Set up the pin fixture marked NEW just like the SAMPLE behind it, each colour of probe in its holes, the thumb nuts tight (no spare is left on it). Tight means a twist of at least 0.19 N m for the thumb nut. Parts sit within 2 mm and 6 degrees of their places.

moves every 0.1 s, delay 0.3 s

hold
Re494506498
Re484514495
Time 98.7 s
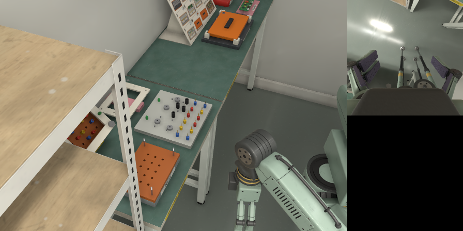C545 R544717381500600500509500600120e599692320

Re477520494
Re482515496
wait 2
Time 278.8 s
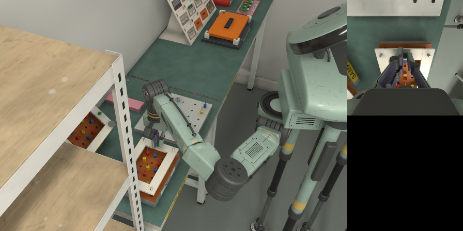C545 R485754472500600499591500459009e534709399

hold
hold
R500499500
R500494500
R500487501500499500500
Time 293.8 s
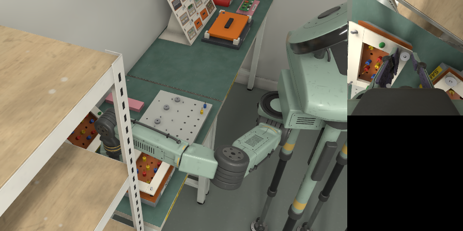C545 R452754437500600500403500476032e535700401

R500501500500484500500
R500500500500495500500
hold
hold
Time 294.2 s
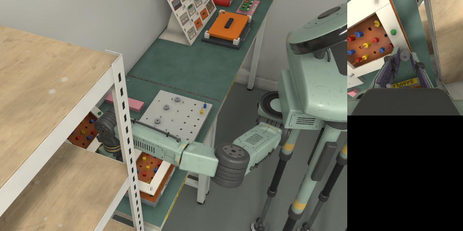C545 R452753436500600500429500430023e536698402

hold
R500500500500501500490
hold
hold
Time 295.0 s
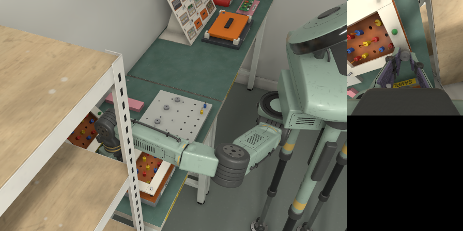C545 R452753436500600500422500438022e535699402

R500500500500556500500
R500500501500557500500e498509498
R500500501500557500500
R500500501500556500500e498510498
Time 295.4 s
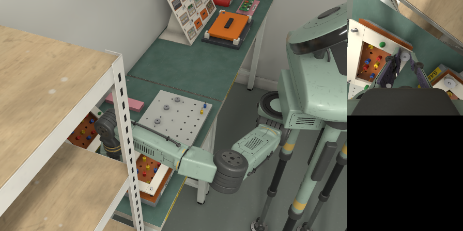C545 R452753436500600500401500512022e534704400

R500500501501555500500
R500500501500556500500e498508499
R500500501500557500500
R500500500500556500500e499507499
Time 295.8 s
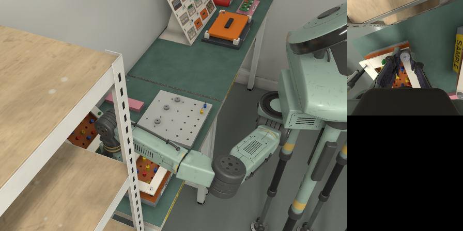C545 R452753436500600500440500580022e533708400

R500500500500557500500
R501500500500555500500e499506499
R501500500500556500500e500502499
R501500500500556500500e502493500
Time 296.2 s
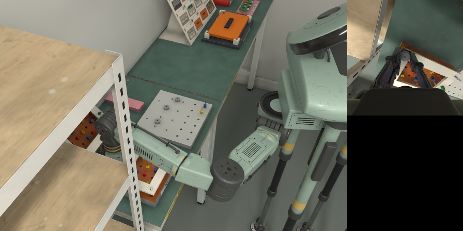C545 R452754437500600500517500599022e533711399

R501500500500555500500e501496500
R501500500500556500500e499502500
R500500500500557500500
R500500500500556500500e499503500
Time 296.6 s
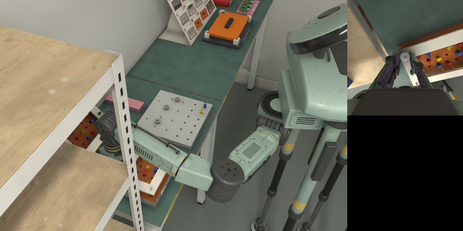C545 R452754437500600500582500557022e533711399

R500500500500555500500e502491501
R500500499500556500500
R500500499500555500500e499502500
R500500499500557500500
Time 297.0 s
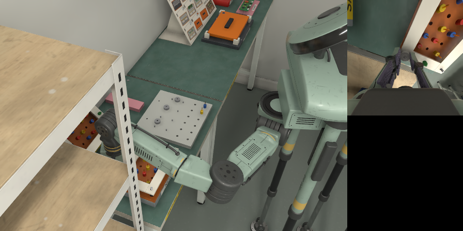C545 R452754437500600500598500479022e533711399

R500500500500557500500e501497500
R500500500500556500500e502491501
R500500500500556500500
R500500500500553500510e499504500
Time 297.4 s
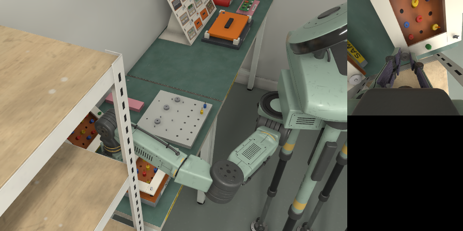C545 R453754436500600500553500415022e532712399

R500500500500536500500
R500500500500513500500
R499500500500482500500
R500500500500458500500e502494500
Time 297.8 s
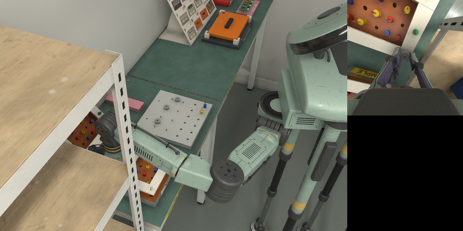C545 R453754436500600500486500401026e533712399

R500499500500446500500
R501499500500443500500e504490500
R500501500500444500500
R500500500500444500500e503490501
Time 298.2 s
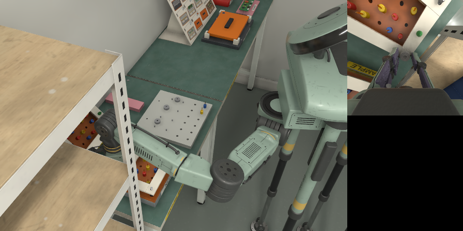C545 R452753436500600500531500405032e533710399

R500500500500445500500
R500499500500443500500e503489502
R500500500500443500500
R500500500500443500500e503488503
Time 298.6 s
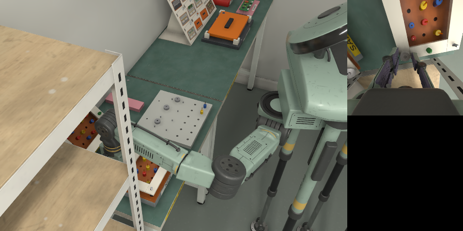C545 R453754436500600500590500457032e534707400

R500500500500444500500
R500499501500445500500e503488503
R500500501501444500500
R500500500501443500500e500499500
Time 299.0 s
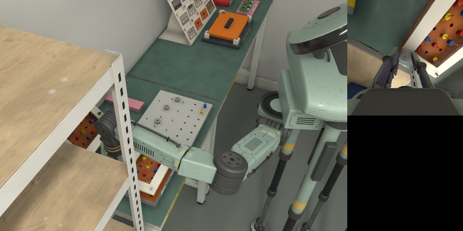C545 R453754436500600500593500536032e535702401

R500500499500444500500
R500500500500443500500
R500500500500444500500e498502500
R500500500500444500500
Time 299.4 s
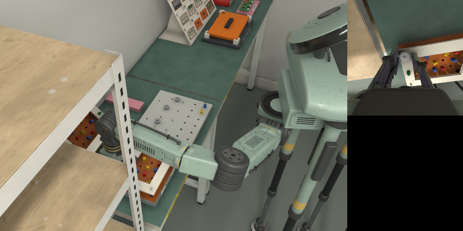C545 R452754436500600500539500592032e535700401

R499500500500443500500
R500500500500444500500e500500500
R500500500500443500500
R500500500500443500500
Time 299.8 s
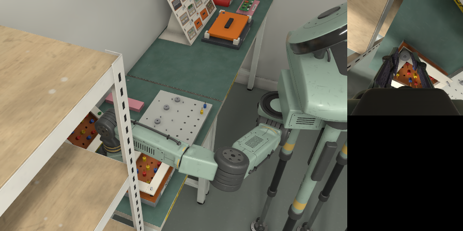C545 R452754437500600500460500592032e535700401

R500500500500444500500e499504499
R500500500501445500500
R499501499501444500500e502495501
R500500499500444500500e500497501
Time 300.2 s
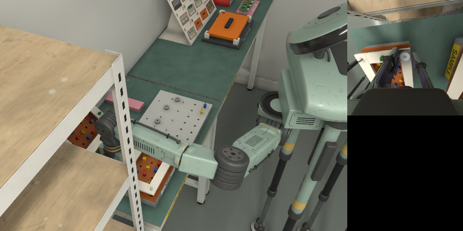C545 R452753437500600500406500534032e535700401

R500499500500444500500
R500500500500446500483
R500500500500463500500
R500500500500483500500
